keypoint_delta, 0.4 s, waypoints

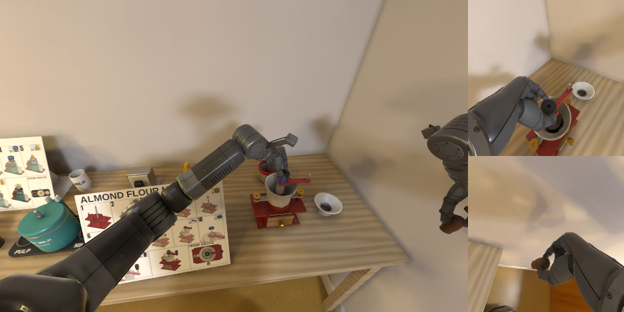R 506 390 248, -4 99 -15, 97 0 -24, 13, tips 15 27 124, 15 64 125, 6 45 63, -10 42 56, -22 41 51. L 168 456 474, 39 90 -16, -39 0 -92, 18, tips 16 -23 124, 16 -68 125, 7 -45 63, -10 -43 56, -22 -42 51. Base. Camera 693, 0 63 78, 100 0 0

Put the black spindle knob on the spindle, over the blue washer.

R500500501512500495487500501t502515496i502486496m500500500r500499501l501499501 L498501502506500513495500485t500489498i500511497m500501500r500501500l501501501 B500501500
